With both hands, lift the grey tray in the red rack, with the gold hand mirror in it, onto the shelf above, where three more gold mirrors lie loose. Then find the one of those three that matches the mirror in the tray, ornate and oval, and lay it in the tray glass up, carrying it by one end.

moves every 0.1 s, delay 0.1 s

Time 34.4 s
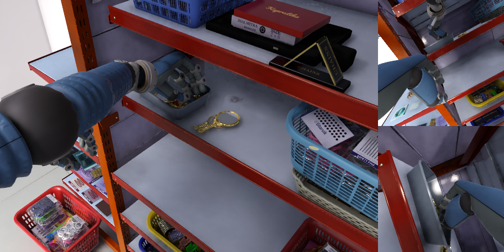C539 R508656483564576515516468593004t525559697i537589699m507589700r478584694e453572339 L421691446534592521436539433040t526458698i537393700m507393699r478392693e358564478

Rt503512496i500490496m500493496
hold
hold
hold
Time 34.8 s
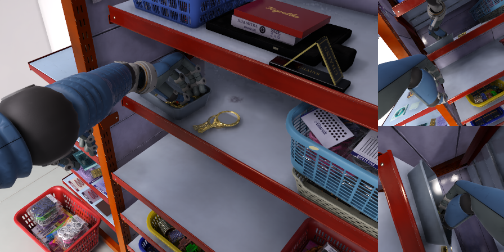C539 R509656483564576515516468593005t525558697i538589699m507588699r478584694e454572338 L421691446534592521436539433040t526458698i537393700m507393699r478392693e358564478

hold
R499499497t501507499i499495499m500497499
Rt500501500i499500500m500500501
Rt500499500i500501500m500502500r500502500
Rt500497499i501502499m500503499r500503500
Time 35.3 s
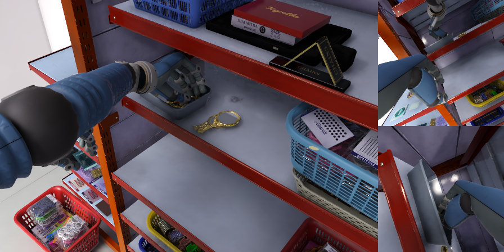C539 R509656483564576515516468593008t525557697i537591700m507589700r478585694e453572339 L421691446534592521436539433040t526458698i537393700m507393699r478392693e358564478

R498492496t500496499i501503499m500504499r500505500
R498484495500500499500t501493500i500507500m500508500r500510500
R495474489498500497500t501495501m500507500r500511499
R491468481495499494500t501498502m500506501r500510500e508477496
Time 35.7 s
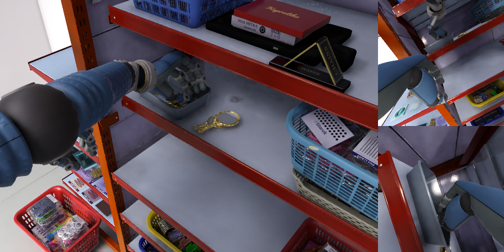C539 R508653482565575515516467593020t526551697i538597699m507596699r478594693e455569338 L421691446534592520436539433040t526458698i537393700m507393699r478392693e358564478

R483468468493499492500
R476470457493499491500
R471476447495500493500
R469481442e522465475
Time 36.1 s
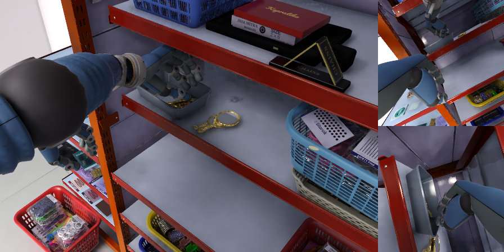C539 R503643472571569513511470595022t526551698i538598700m507599700r478599694e462555331 L421691446534592520436539433040t526458698i537393700m507393699r478392693e358564478

R469486441498501500500t500499500
R471487443500502504500
R474487448501502507500
R477487453502503508500e519484473
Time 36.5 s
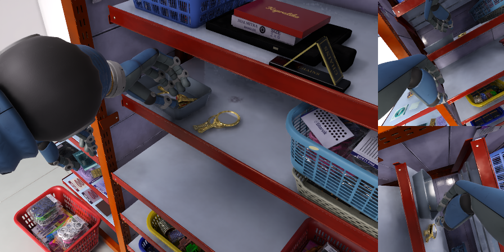C539 R492638453570570516511468594022t526551698i538598700m507599700r478599694e471545320 L421691446534592520436539433040t526458698i537393700m507393699r478392693e358563478

R480487460501503509500
R484487468501503508500
R489490478
hold
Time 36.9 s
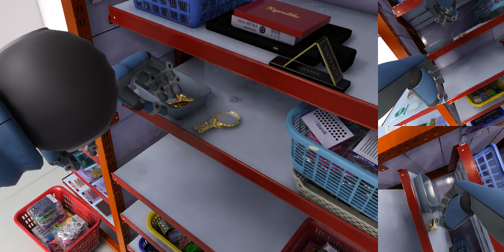C539 R488635444565574516515467593022t526551698i538598700m507599700r478599694e476540312 L421691446534592520436539433040t526458698i537393700m507393699r478392693e358563479

R497498494499501502500
hold
hold
hold
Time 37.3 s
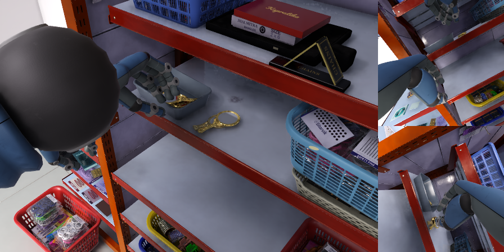C539 R487636443564576515516468593022t526551698i538598700m507599700r478599694e476539312 L421691446534592520436539433040t526458698i537393700m507393699r478392693e358563479

hold
hold
R499498498
hold
